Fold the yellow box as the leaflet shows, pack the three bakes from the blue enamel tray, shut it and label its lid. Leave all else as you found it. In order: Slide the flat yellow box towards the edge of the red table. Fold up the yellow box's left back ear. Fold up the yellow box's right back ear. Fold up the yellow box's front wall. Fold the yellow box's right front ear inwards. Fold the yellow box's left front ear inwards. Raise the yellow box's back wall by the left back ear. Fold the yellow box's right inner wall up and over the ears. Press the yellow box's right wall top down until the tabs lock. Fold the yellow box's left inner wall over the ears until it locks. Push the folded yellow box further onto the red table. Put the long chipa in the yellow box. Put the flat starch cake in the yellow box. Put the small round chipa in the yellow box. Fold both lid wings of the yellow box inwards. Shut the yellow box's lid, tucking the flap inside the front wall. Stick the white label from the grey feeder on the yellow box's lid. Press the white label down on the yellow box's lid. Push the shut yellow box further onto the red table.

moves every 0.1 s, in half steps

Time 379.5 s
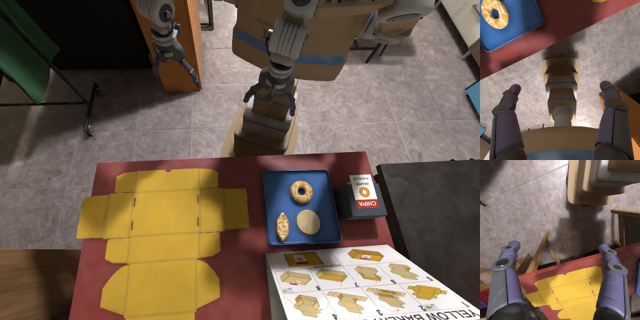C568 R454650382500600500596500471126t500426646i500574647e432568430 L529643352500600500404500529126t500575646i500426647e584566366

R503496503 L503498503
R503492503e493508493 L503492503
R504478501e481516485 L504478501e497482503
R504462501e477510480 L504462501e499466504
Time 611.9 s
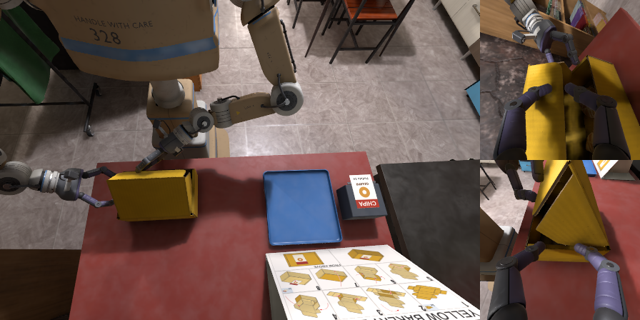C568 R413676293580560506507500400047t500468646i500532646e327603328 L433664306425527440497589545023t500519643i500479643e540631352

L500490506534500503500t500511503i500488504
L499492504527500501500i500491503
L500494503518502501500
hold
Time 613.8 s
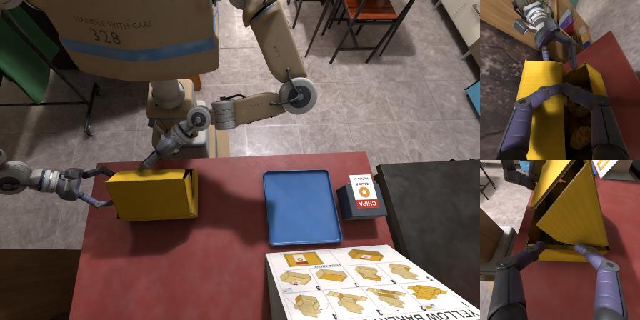C568 R413676293580560505507500400047t500468646i500532647e327603328 L434660305424542450495573568000t500511643i500495641e544620345

L501492496506500500500t500501501i500497503
L501492496504500501500t500492497i500510497
L501492496t500490496i500512495
L503494497492500500500t500486494i500518491
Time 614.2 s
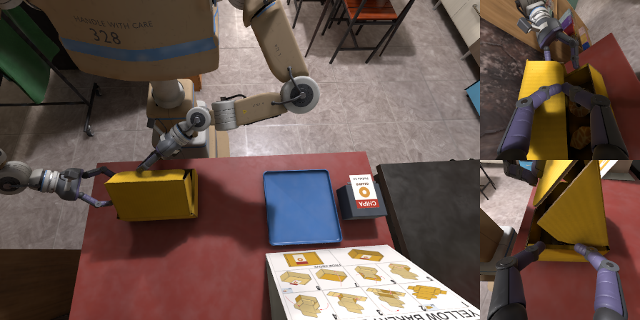C568 R413676293580560505507500400047t500468646i500532647e327603328 L434659304424543451495571570000t500510644i500496643e544618344

L501496499479500499500t500504503i500491504
L501496501466500497500
L500498503456500496500t500506502i500489504e490542527
Ri500506501 L499500501450500496500i500493502
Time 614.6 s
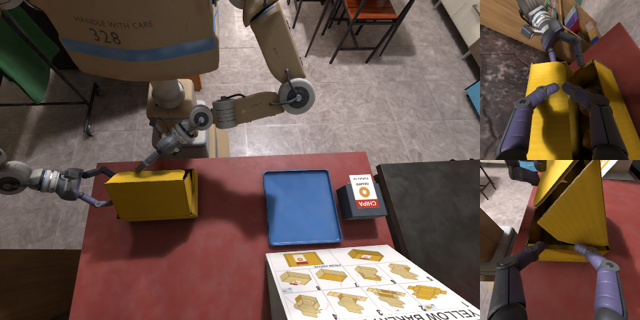C568 R413676293580560505507500400047t500468646i500532647e327603328 L435658304425533443497585553006t500512645i500489646e544624348

L500500500452498498500t500505501i500495501
L500498500459498499500t500504501i500498500
L501496499470498499500t500507501i500496500
L501494499483500500500
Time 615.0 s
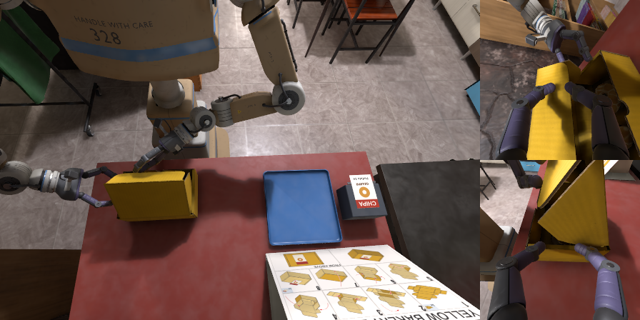C568 R413676293580560506507500400047t500468646i500532646e327603328 L435658304425517436499596527015t500517646i500485646e541632353

Rt500501500 L500492500493500501500t500508500i500494500
L500492500499500501500t500507500
L499492499501500501500t500509500i500494500
L500492497503500500500t500507500
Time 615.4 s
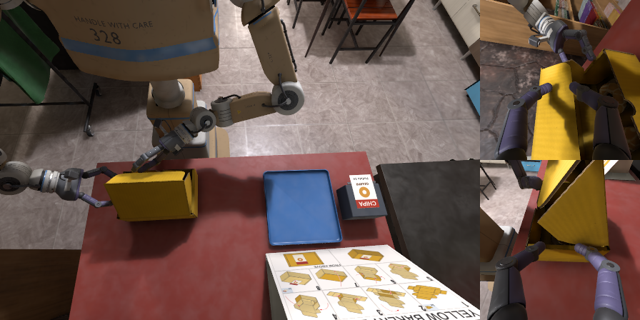C568 R413676293580560506507500400047t500468646i500532646e327603328 L435657303425515436498597525028t500524646i500479646e541632354

L500492497503500500500t500508500i500494500
Ri500505502 L501490499503500500500
L501492499503500500500t500502500i500494500
L501492499506500500500t500499500i500495500
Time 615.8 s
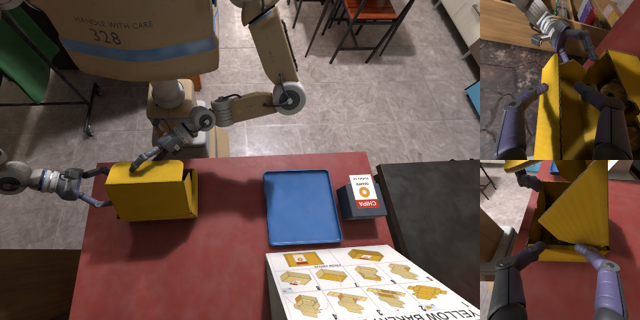C568 R413676293580560506507500400047t500468646i500532646e327603328 L435655303425517436498596527043t500532646i500473646e541631353

Rt500501501 L501492499507500501500t500501500i500493500
L501494496516500501500i500494500
L501496493521500501500t500504500i500493500e505472477
L501496490527500501500i500494500
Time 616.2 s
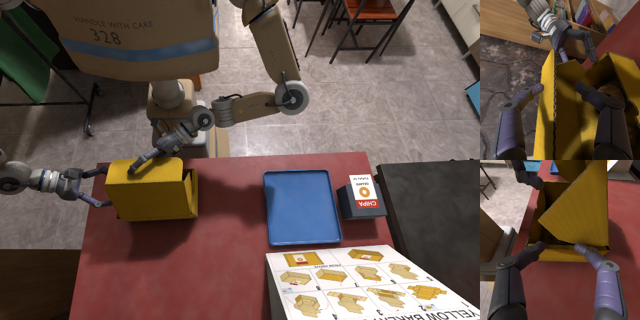C568 R413675293580560506507500400047t500468646i500532647e327603328 L435654301425523438497593537051t500533646i500465646e542627350

Rt500501500 L501498490531500503500t500506500i500493500
L501498490534500503500
Ri500506501 L500498492533502501500
L503502494528502500500i500501500
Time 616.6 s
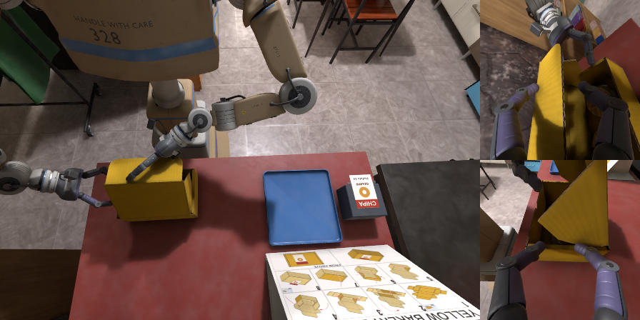C568 R413675293580560506507500400047t500468646i500532647e327603328 L435654299424535444495582557065t500538646i500457646e544620345

L503508497523500500500i500499500
L503518503517500500500t500494500i500510500
L503528506511500500500t500487498i500522498
L503534508t500482497i500533496
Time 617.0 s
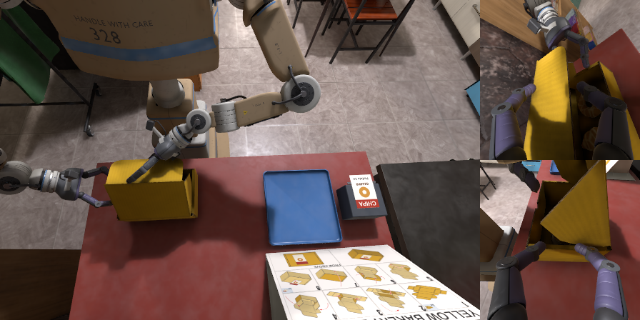C568 R413676293580560506507500400047t500469646i500533647e327603328 L435656300423539449495575566063t500533645i500454646e544618343

L503540508501498499500t500492498i500523498
Rt500499500i500504501 L503544506496498496500t500501500i500511500e492524511
L503540506490498496500t500507503i500499503e490526513
Ri500501501 L499530510490500499500t500507503i500497504
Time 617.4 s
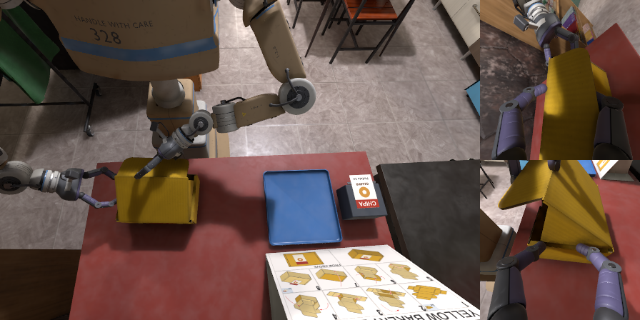C568 R413676292580560505507498400049t500468646i500534646e327603328 L435663303424538447495578562042t500528645i500469645e543623346

Ri500502502 L497522511493500499500t500499501i500504501
Ri500502502 L497516511494500500500t500489498i500519496
Rt500501500i500501501 L497516511494500500500t500480494i500532490
Rt500504499i500494500 L497512509t500480493i500538486
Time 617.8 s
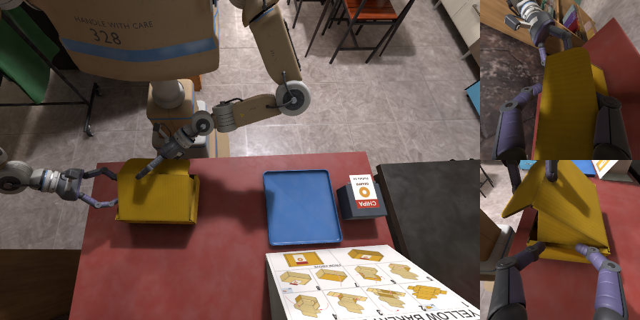C568 R413676292580560504507497400049t500468646i500533646e326603329 L435666304425536445495581559043t500526645i500466647e542627349

Rt500508498i500489498 Lt500486495i500539485
Rt500507499 Lt500493499i500536487
Rt500503500i500490499 Lt500498501i500535488
Rt500499501i500493500 Lt500499502i500533489
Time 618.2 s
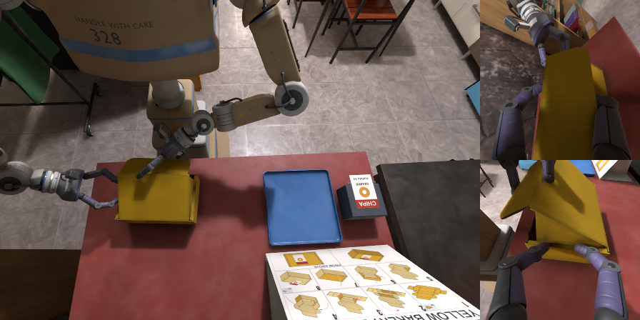C568 R413676292580560504507497400041t500475645i500532645e327603328 L435667305425535444494581558035t500518642i500466647e542628350

Rt500497501i500494501 Li500532490
Rt500496501i500496501 L499502501500504497500t500498500i500524493
R497514511t500495501i500497501 L503494503494508497500t500498499i500509499
L506484506489510497500t500499499i500499500
Ri500498500 L507480510483512497500t500501499i500498500
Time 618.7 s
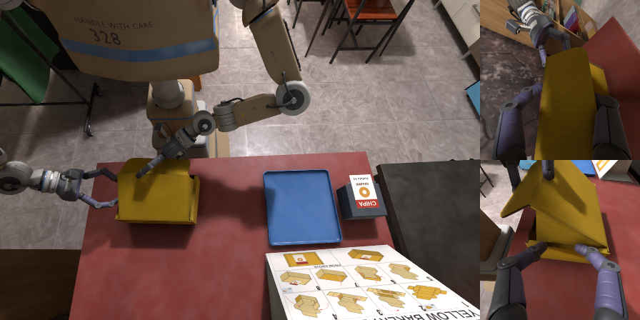C568 R413676292580560504507497400045t500470646i500532646e327603328 L435666305423533445497584555037t500519643i500465647e543627350

Rt500498500 L507482513479510499500t500500499i500499500
R497504511i500498501 L506486517469506500500t500503500i500498500
R499494510 L503494523459502499500i500498500
R503488506506506503500t500498501i500498501 L502498524453500499500
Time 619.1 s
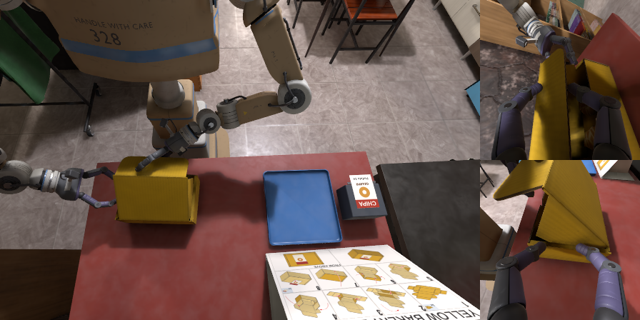C568 R413676293579561505507499400048t500469646i500534647e326603329 L436663308421522443500593536042t500521642i500463647e544630354

R510486501501512501500t500499500 L499500524452500500500e480536528
R508492500500510500500 L502502521462500502500t500503501i500501500e480526520
R504496501 L502500513482500502500t500506502i500503500
L501500504t500508502i500505499
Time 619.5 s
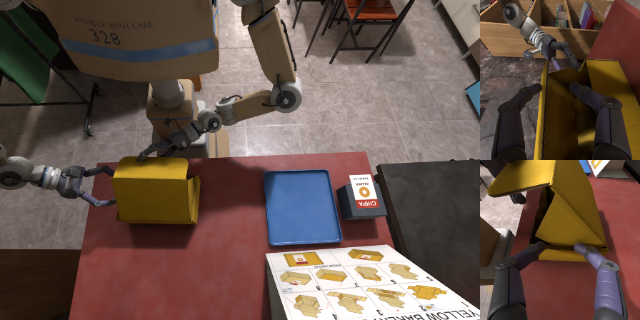C568 R414674292579561501501500400047t500468646i500531647e325603330 L436663311421507439500599511045t500525643i500463647e541635359

Lt500507502
R501498501 L501498504494500500500t500505502
R501502501500502500500 L503502508483498500500t500503501i500502500
R504508501i500501500 L501504510477498500500
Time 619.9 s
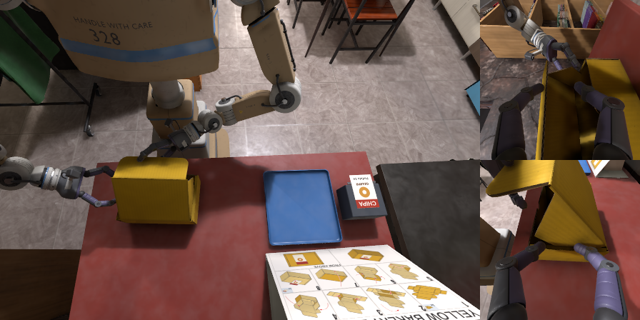C568 R414675292579561500501500400047t500468646i500531647e325603330 L436664312421503439500600506049t500532646i500466647e540637360

R503512503 L500502508483500500500
R503512503 L501500504494500500500
hold
R500512503
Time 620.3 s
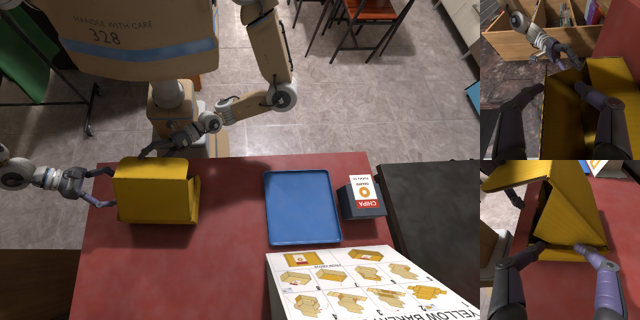C568 R414676292580561500500500400047t500468646i500531646e326604330 L436664313421499438500600498050t500533646i500466647e539638361

Rt500500501
hold
Ri500502501
Li500502500
Ri500503501 L500496500497500500500t500499500i500503499
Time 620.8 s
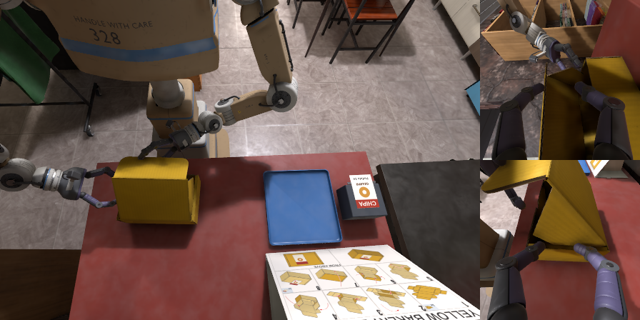C568 R414676292580560501501500400047t500467646i500531646e326604329 L436664313421499438500600498049t500533646i500466647e539638361

R501514504 L501490499494500500500t500493499i500511498
R501516504 L504486496492500500500t500487497i500519495
L504484493489500500500t500482495i500527492
Ri500504501 L504484493489500500500t500488497i500519494
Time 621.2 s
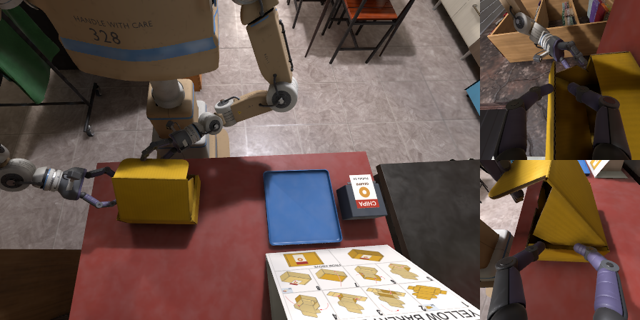C568 R414676292580560501501500400047t500467646i500531646e326604329 L437661311421495439500600492015t500517642i500486642e539638361

Rt500501501 L503484494489500500500t500505503i500493504
L503484494489500500500t500508504i500490505
Ri500505501 L503484494489500500500t500506503i500489505
Rt500501500 L503484494492500500500t500502501i500498501
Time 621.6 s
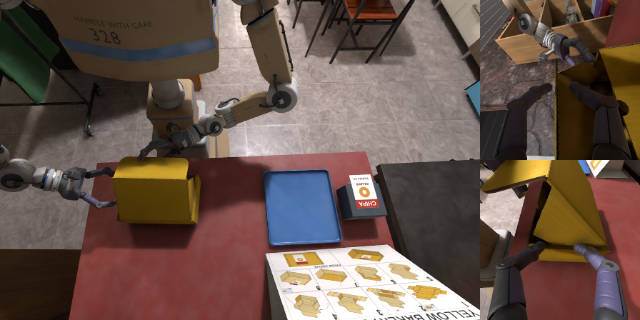C568 R414676292580560501501500400047t500467646i500531646e326604329 L437658310421490439500599484027t500523645i500479646e539637360

L503488494494500500500t500495499i500509498
Ri500505501 L501488493t500496501i500504501
L500490494497500500500i500503501
Ri500506501 L501490496t500497501i500502501
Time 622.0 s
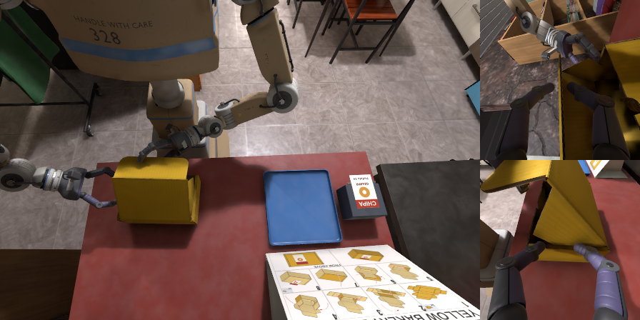C568 R414676292580560501501500400047t500467646i500531646e326604329 L437656308421489439500598481019t500519646i500483647e539637359

L501492496t500495500i500503500
L501494496t500495498i500506498
L501496499t500498500i500501500
Lt500496499i500505499
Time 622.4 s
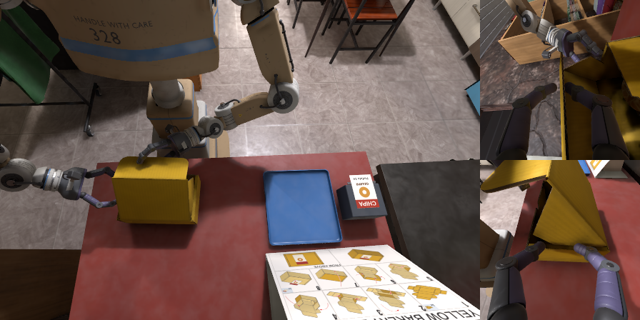C568 R414676292580560501501500400047t500468646i500531646e326604329 L437656307421489439500598481011t500515645i500487646e539636359

Ri500507501 Lt500490496i500515494
Ri500507502 Lt500499500i500500501
L500498503499500501500t500494498i500509497
Rt500501500 Lt500489496i500515493
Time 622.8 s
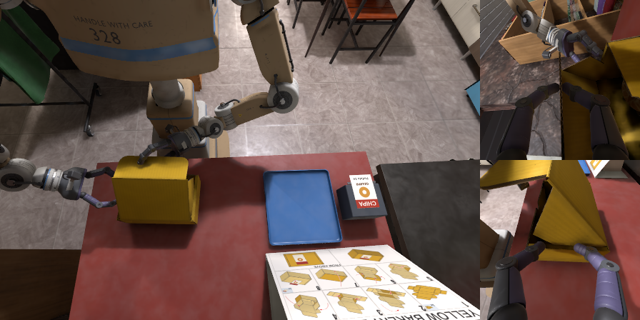C568 R414676292580560501501500400047t500468646i500531646e326604329 L437656308421488439500598481000t500510644i500493645e539636359

hold
Lt500486494i500520489
Ri500508502 Lt500484492i500523486
L501498501i500524486
